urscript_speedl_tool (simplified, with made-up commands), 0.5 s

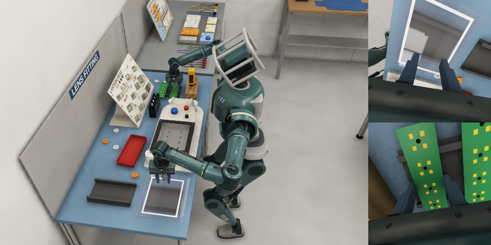R -91 1340 1781, 0 100 1, -99 0 16, 49. L -119 1191 899, -1 100 1, -100 -1 2, 38. Base. Camera 1364, -1 68 73, 100 2 0

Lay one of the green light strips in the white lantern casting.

right: speedl(in_tool([0.003, 0.001, -0.120, 0.00, 0.00, 0.00]), a=5)
right: rq_move(164)
left: speedl(in_tool([0.000, 0.000, 0.000, 0.00, 0.00, 0.00]), a=5)
left: rq_move(167)
set_base([0.000, 0.000, 0.000])
